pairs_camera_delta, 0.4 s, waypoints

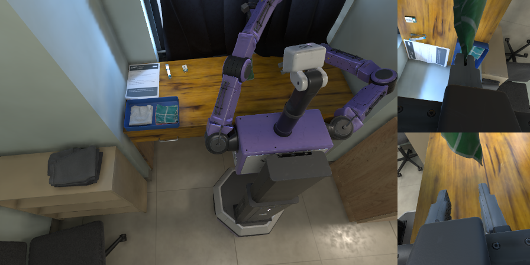R 462 -356 1272, -89 30 34, -11 -87 47, 40. L 218 -445 1058, -34 48 81, 11 88 -47, 2. Base. Camera 1179, -4 -47 -88

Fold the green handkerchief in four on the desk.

R: position x=+0 y=+0 z=+0 | L: position x=-3 y=+0 z=-1 rotation rx=+3.6 ry=-4.0 rz=-12.4 grip=-2 | base forward=+0 left=+0 turn_left=+0.0
